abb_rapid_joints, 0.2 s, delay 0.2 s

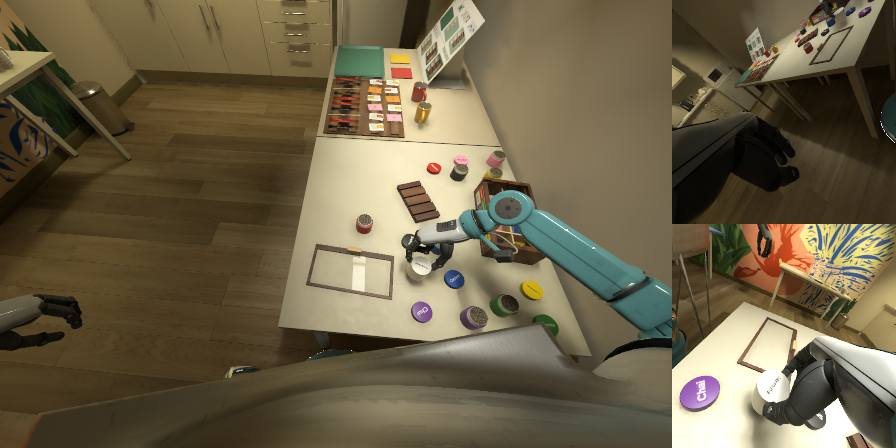R joints 5 53 -17 107 86 -67 -40, 334 -259 70, -26 14 -96, 49 87 0, 27, tips 15 17 124, 15 74 125, 6 44 69. L joints -46 54 47 110 96 -63 -56, 285 480 141, 0 0 -100, -76 64 0, 12, tips 15 -33 124, 24 -60 125, 6 -61 125. Torso joints 328. Base. Head -9 57. Camera 130 -11 620, 53 -8 -84, -16 -99 0
T_ROB_R: MoveAbsJ [5.1,52.9,-16.7,107.0,85.9,-67.3,-39.8], vmax, fine, tool0;
T_ROB_R: g_MoveTo 26.9;
T_ROB_R: Set_thumb [15.0,16.8,124.2];
T_ROB_R: Set_index [14.7,73.6,125.1];
T_ROB_R: Set_middle [6.4,43.8,68.7];
T_ROB_L: MoveAbsJ [-46.2,53.8,46.5,109.9,95.9,-63.3,-55.6], vmax, fine, tool0;
T_ROB_L: g_MoveTo 12.3;
T_ROB_L: Set_thumb [15.0,-33.3,124.1];
T_ROB_L: Set_index [24.0,-60.3,124.9];
T_ROB_L: Set_middle [6.2,-60.8,125.1];
Set_torso [327.9];
Set_base [0.0,0.0,0.0];
Set_head [-9.0,57.3];

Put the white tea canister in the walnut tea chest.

T_ROB_R: MoveAbsJ [2.7,58.9,-6.7,115.1,88.3,-66.8,-23.8], vmax, fine, tool0;
T_ROB_R: g_MoveTo 12.1;
T_ROB_R: Set_thumb [16.0,30.5,122.2];
T_ROB_R: Set_index [16.1,61.3,122.5];
T_ROB_R: Set_middle [6.4,43.8,65.3];
T_ROB_L: MoveAbsJ [-46.2,53.8,46.4,109.8,95.9,-63.2,-55.6], vmax, fine, tool0;
T_ROB_L: Set_thumb [15.0,-32.5,124.1];
